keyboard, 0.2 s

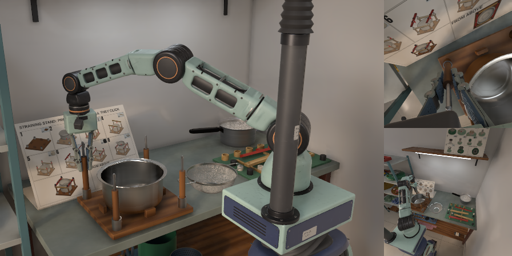R -356 554 1269, 1 100 0, 89 -1 45, 18. Base. Camera 1551, 0 32 95, 100 -1 0

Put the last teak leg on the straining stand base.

> f4 x18
